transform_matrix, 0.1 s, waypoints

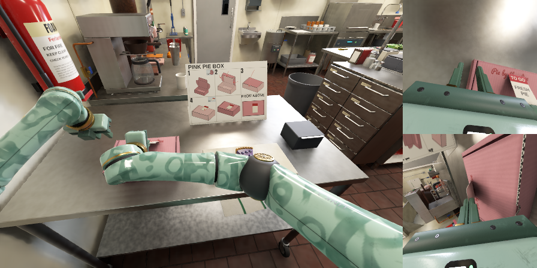R 554 150 1030, 86 4 -51, -51 0 -86, 0. L 610 309 1031, 50 3 -87, 4 -100 -1, 30. Base. Head -5 40. Camera 142 -7 1408, 76 -6 -64, -8 -100 0
right matrix: 0.037 -0.512 0.858 0.554 -0.999 -0.003 0.041 0.150 -0.019 -0.859 -0.512 1.030; gripper: 0.000
left matrix: 0.866 0.044 0.498 0.610 0.031 -0.999 0.033 0.309 0.499 -0.013 -0.866 1.031; gripper: 0.030
base: 0.000 0.000 0.000
head: -0.079 0.699

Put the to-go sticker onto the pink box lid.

right matrix: 0.031 -0.373 0.927 0.539 -0.999 0.002 0.034 0.151 -0.014 -0.928 -0.373 1.005
left matrix: 0.866 0.044 0.498 0.609 0.031 -0.999 0.034 0.289 0.499 -0.014 -0.866 1.031
base: 0.000 0.001 0.000
head: -0.069 0.699
